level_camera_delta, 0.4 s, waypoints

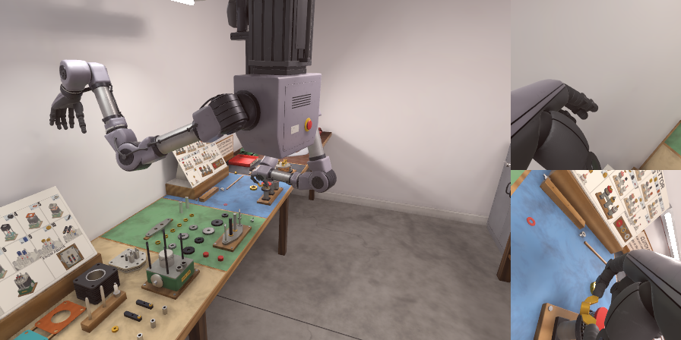R 35 665 1573, 26 90 35, -70 -8 71, 18, tips 16 23 109, 23 68 109, 5 44 68, -12 41 61, -27 38 54. L -646 247 1105, 0 100 0, 80 0 -60, 96, tips 15 12 123, 26 -105 124, 5 -106 125, -16 -106 122, -40 -102 103. Base. Camera 1618, 0 35 94, 100 0 0

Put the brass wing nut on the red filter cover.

R534487557559504458485t501504499i500498499m500500499r500500499l500501499 L500500500500500500500 B500500500
